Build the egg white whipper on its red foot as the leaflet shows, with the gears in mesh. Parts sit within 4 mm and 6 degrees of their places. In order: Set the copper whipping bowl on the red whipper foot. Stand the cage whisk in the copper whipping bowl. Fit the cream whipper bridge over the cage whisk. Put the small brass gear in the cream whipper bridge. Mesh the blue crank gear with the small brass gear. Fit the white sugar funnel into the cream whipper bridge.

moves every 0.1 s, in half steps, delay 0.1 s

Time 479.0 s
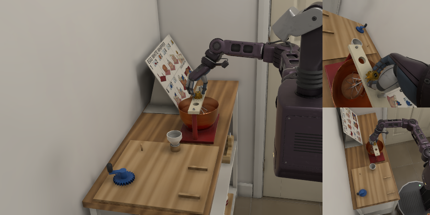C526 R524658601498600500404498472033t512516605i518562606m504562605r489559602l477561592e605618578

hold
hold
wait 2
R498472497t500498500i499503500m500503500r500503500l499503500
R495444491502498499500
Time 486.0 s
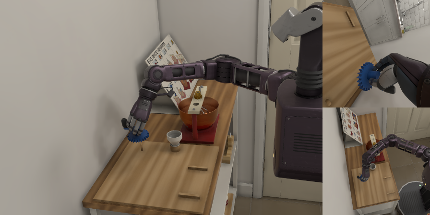C526 R469658541463590522476513404020t512524604i518557605m504557605r489551602l477553591e554621570

R553480562500538500500
R552480560500538500500
R552482560500536500500e565484524
R552482560500536500500
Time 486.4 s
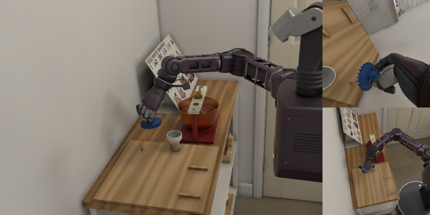C526 R480654555470590531450513414020t512524604i518557605m504557605r489551602l477553591e569618576

R550480561500538500500
R550482561500538500500
R551482563500538500500
R553480562502538499500
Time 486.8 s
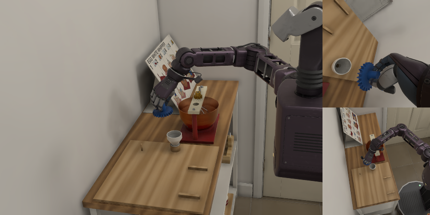C526 R491651569479590538428512431020t512524604i518557605m504557606r489551602l477553591e582617579

R550480561502538499500
R550480561500536500500
R550482561500536500500m500494498
R551482563502538499500
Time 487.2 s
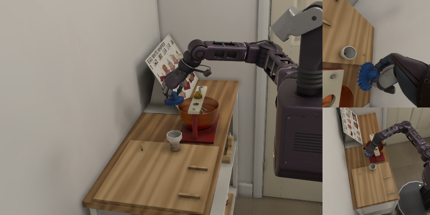C526 R503647583491590542412512454020t512524604i518556605m504557605r489551602l477553591e592616579

R550480561502538499500
R550480561500538500500
R548482562500536500500
R549484564502536499500
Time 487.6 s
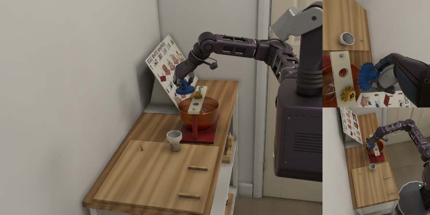C526 R514643597503590543403512480020t512524604i518556605m503557605r489551602l477553591e600615579

R548488562502536499500
R543500553500534500500
R536512546500528500500
R525520530502518499500
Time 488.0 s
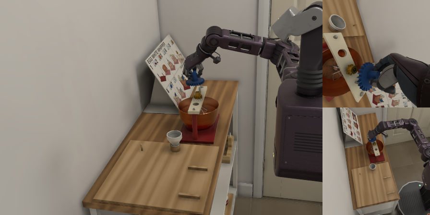C526 R524643610514590541401513505020t513524604i518556605m503557605r489551602l477553591e604616578

R512524512502510499500
R504518502
R502508499
R501502497
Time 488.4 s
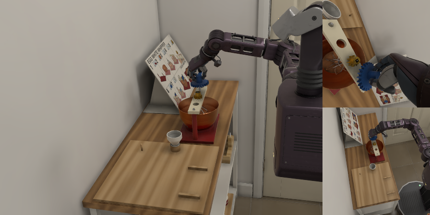C526 R527647613517590540402513512020t513524604i518556605m503557605r489551602l477553591e606616578

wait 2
R499498498
hold
R501500497501500502500
R501502495503500505500
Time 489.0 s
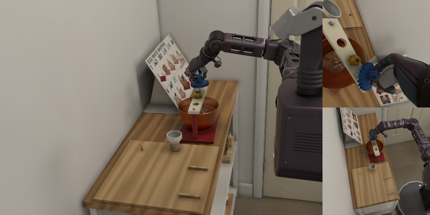C526 R527647613517590540402513512020t513524604i518556605m503557605r489551602l477553591e606616578

R501504495505500509500t501510498m500494497
R501504495505500509500
R502506496
R501508497t501512497
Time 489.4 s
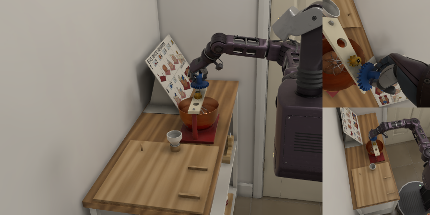C526 R527648612512590543401507512020t513523605i518556605m503556605r489551602l477553591e609616577

R499510498
R499510498
R501508497
R501508497
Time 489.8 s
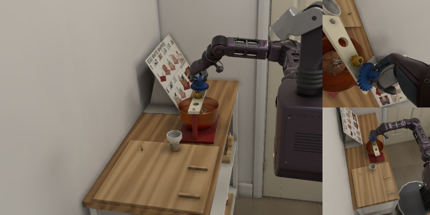C526 R527651612512589543401507512020t513523605i518556605m503556604r489551602l477553591e610617577

R499508498503500501500
R499510498
R501510497
R501510497
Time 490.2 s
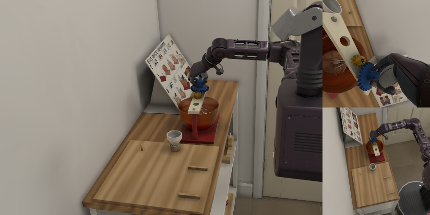C526 R527653612512589544401507512020t513523605i518556605m503556604r489551602l477553591e610617577

R499510498
R499510498
R501508497
R501508497
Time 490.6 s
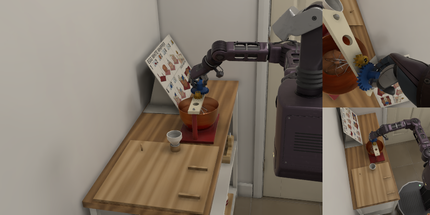C526 R527655612512589544401507512020t513523605i518556605m503556604r489551602l477553591e610617577

R501506497
hold
hold
R499502498t500506499i500497499m500497499
Rt501500500i500499500m500499500
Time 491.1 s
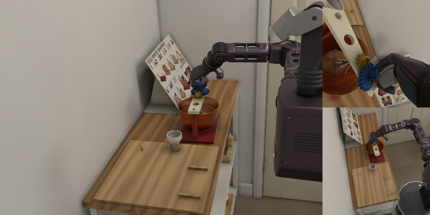C526 R527656612512589544401507512020t512524604i518556605m503556605r489551602l477553591e610617577

Rt500498500i500502500m500502500r500502500l500502500
Rt500496500i500504500m500504500r500505500l500505500
Rt500492500i500508500m500508500r500510500l500511501
Rr500510500l500511500
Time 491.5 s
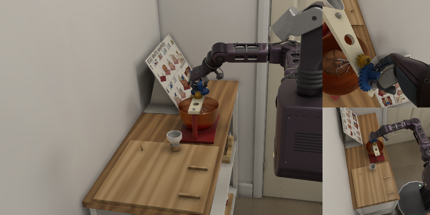C526 R527657612512589544401507512029t512519605i518560605m503561605r489556602l477558592e610617577

Ri500504500m500503500r500508500
Rt500499500
Rl500501500
hold
hold
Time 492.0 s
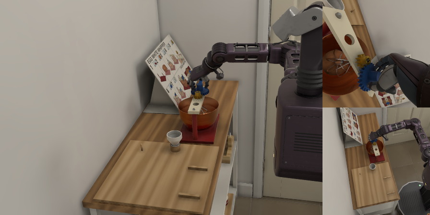C526 R527657612512589544401507512036t512515605i518564605m503564605r489564602l477566592e610617577

hold
hold
hold
R498500497
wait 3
R494480490497498499500t500488500i500511500m501512501r500512500l500511500
R487464478494496501500t500483500i500517500m501517501r500516500l500515498
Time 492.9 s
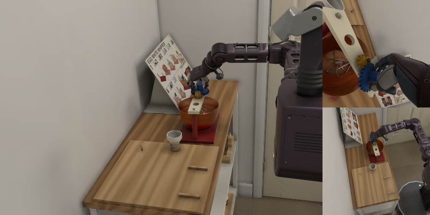C526 R527655612512589543401507512040t512513605i518566606m503566605r489567602l477569592e610617577

R475468454489494504500r500514500
R462480432484492505500m500507499l500506498
R455494420480492502500
R454504418479492503500
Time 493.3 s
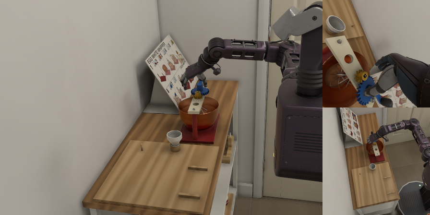C526 R519651599507594534400505506069t512498605i518581605m504580605r489580602l477581590e605617578

R453510416479490503500
R453512416479490503500
R453512416479490503500
R453514416479490503500
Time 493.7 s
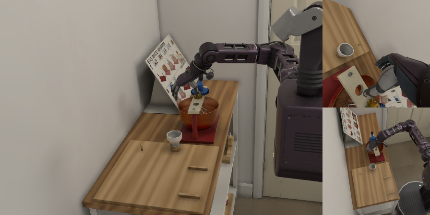C526 R509654581503598519400503498070t512498605i518581605m503580605r489580602l477581589e597618579

R454520418479490503500
R456530422479490503500
R460544433482492501500
R468558447487494501500e468498501
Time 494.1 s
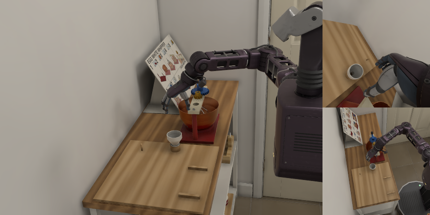C526 R500660564501600505400501491070t512498605i518581605m503580605r489580602l477581589e587621579

R482560466491496501500
R494550485
R500532493498500501500
hold
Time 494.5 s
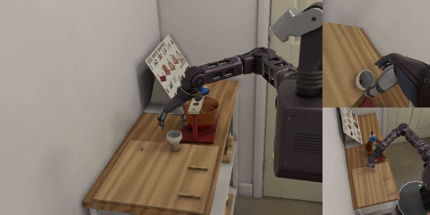C526 R497671560500600501401500489070t512498605i518581605m503580605r489580602l477581590e584622579

hold
hold
R500514500
R500528500
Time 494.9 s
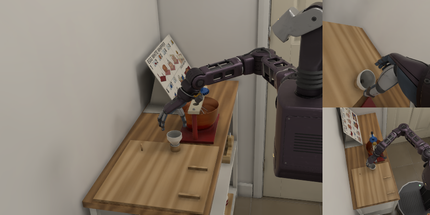C526 R497672560500600500401500489070t512498605i518581605m503580605r489580602l477581590e585622579

R501536497
R501538497
R501530497
R501520497
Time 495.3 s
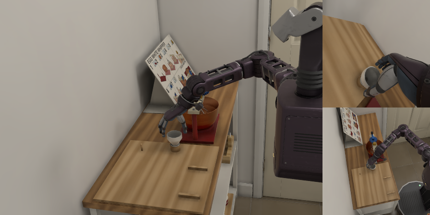C526 R497680560500600500401500489070t512498605i518581605m503580605r489580602l477581590e584624579

hold
R499502498
hold
hold
Rt501505500i500494500m500494500r500494500l500494502
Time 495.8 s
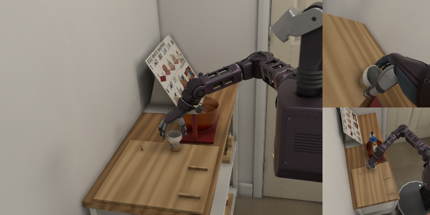C526 R497681560500600500401500489070t512498605i518581605m503580605r489580602l477581590e584625579

Rt501511500i500488500m500488500r500488500l500488502
Rt500511500i500488500m500488500r500488500l500489502
Rt500510500i500491500m500495500r500495500l500496500
Rt500501500i499500500m500501500r500497500l500499499
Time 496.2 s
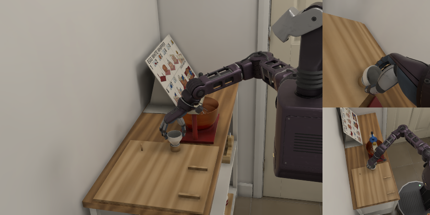C526 R497681560500600500401500489053t513505605i518571605m503571605r489569602l477569592e584625579

Rt500508500i500498500m500499500
Rt501514500i500495500m500497500
Rt501515499i500493499m500495499
R502496499i500491499m500494499r500498500l500499500
R502482499m500493499
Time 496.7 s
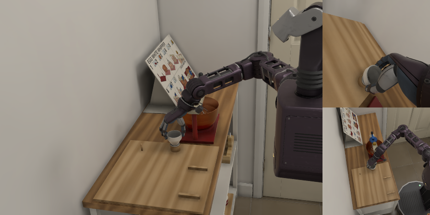C526 R497681560500600501401500489052t513507605i518571605m503572605r489567602l477568591e584625579

R501464497t500514499
R500446496
R501432497
R502416499
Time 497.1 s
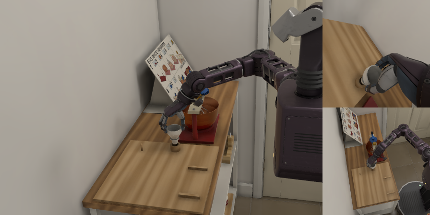C526 R497670560500600501401500489052t513507605i518571605m503571605r489566602l477567591e585622579

R504404502
R514400512
R524404525
R539422542
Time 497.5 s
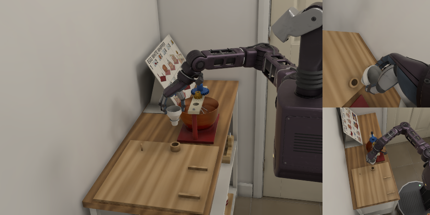C526 R500650563500600501401500489052t513507605i518571605m503571605r489566602l477567591e587617579

R553442557
R561466568
R563486572
R559500565
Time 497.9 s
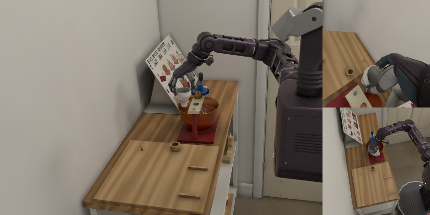C526 R512642577500600501401500489052t513507605i518571605m503571605r489566602l477567591e599616579

R549506555
R533514536
R518520519
R508516509
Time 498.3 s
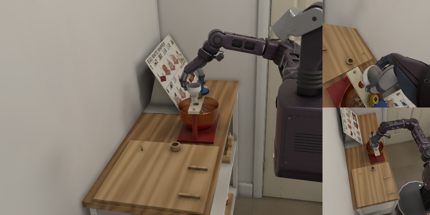C526 R520645586500600500401500489052t513507605i518571605m503571605r489566602l477567591e606616578

R502506503
hold
R501500497
hold
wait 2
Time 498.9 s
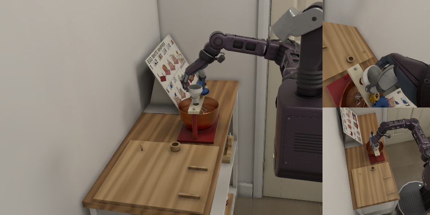C526 R521646587500600501401500489052t513507605i518571605m503571605r489566602l477567591e607616578

R500504496504500500500
R500508496
R500508496
R501510497502500499500
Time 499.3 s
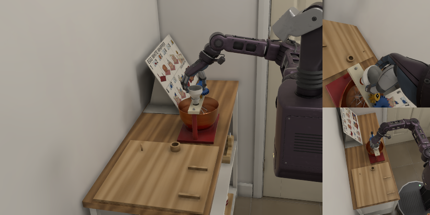C526 R521647586500600502401500489052t513507605i518571605m503571605r489566602l477567591e607616578

R499510498
R499510498
R499508498
R501508497
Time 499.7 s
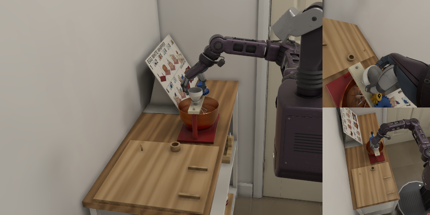C526 R521649586500600503401501489052t513507605i518571605m503571605r489566602l477567591e607617577

R501508497
R499510498
R499510498
R501510497
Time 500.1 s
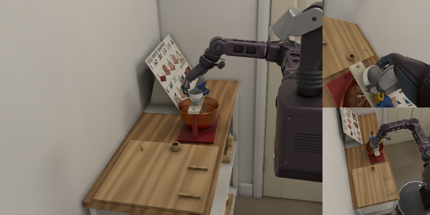C526 R521651586500600503401501489052t513507605i518571605m503571605r489566602l477567591e608617577

R501508497
R499508498
hold
hold
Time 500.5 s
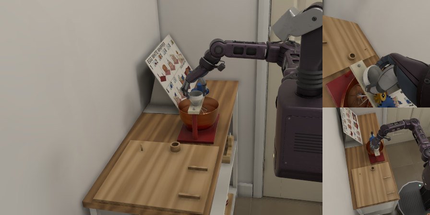C526 R521653587500600503401501489053t513506605i518571605m503572605r489566602l477567591e608617577

Rt501511499i499494500m501496499
Rt500504500i500498500m500499500
Rt500499500i500501500m500501500r500501500l500501500
Rt500497500i500503500m500503500r500504500l500504500
Rt500495500i500505500m500505500r500506500
Rt500492500i500508500m500508500r500513500l500513498
Rt500495500i500506500m500506500l500510498
Rm500503500
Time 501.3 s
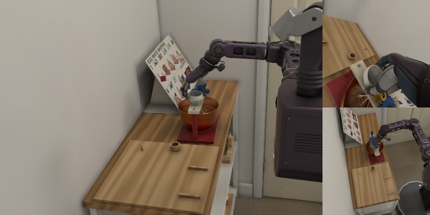C526 R521653587500600503401501489066t513499605i518578605m503578605r489576603l477578591e608617577

Rl500501500
hold
hold
R501478497
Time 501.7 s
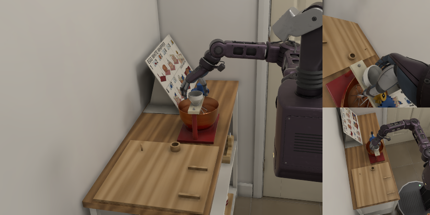C526 R521653587500600503401501489069t513499605i518580605m503580605r489580602l477580590e608617577

R502454496
R511432491
R522424487
R542426480
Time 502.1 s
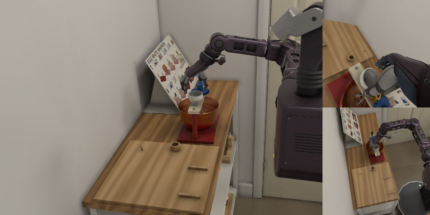C526 R522643586500600503401501489069t513499605i518580605m503580605r489580602l477581589e608616577

R560438472
R576458467e558504484
R579476465e567508479
R573490466e567506472
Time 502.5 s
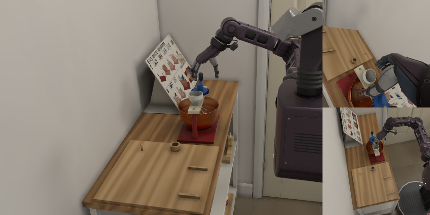C526 R536631580500600504401500489069t513499605i518580605m503580605r489580602l477581589e620616574

R557498471e558500473
R532502483e535494481
R510500494e512494493
Re502498499
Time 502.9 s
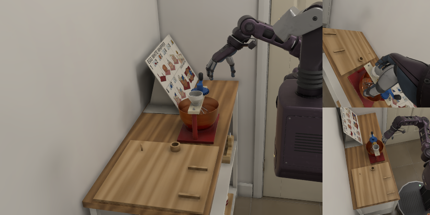C526 R546631575500600504401500489069t513499605i518580605m503580605r489580602l477581589e628615570

hold
hold
hold
hold
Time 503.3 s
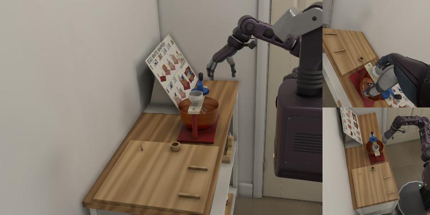C526 R546631575500600503401501489069t513499605i518580605m503580605r489580602l477581589e627615570

hold
hold
hold
hold
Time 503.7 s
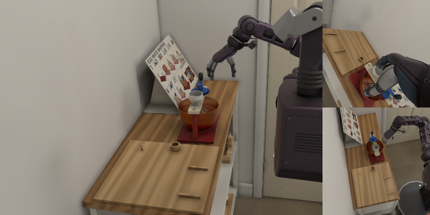C526 R546631575500600503401501489069t513499605i518580605m503580605r489580602l477581589e627615570

hold
hold
hold
hold
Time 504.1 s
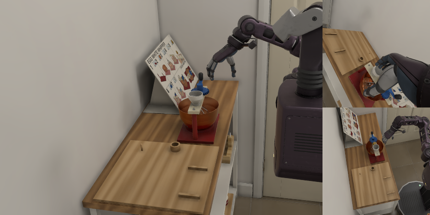C526 R546631575500600503401501489069t513499605i518580605m503580605r489580602l477581589e627615570

done
